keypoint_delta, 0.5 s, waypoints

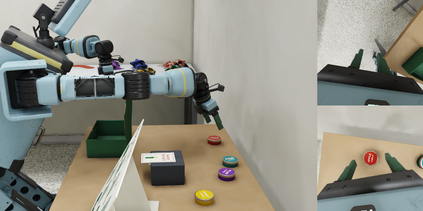R 228 490 1412, 40 90 17, 39 0 -92, 85. L -259 420 1781, 7 100 2, 32 0 -95, 40. Base. Camera 582, 0 28 96, 100 1 0

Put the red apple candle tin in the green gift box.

R500526501500500500500500500 L500500500 B500500500
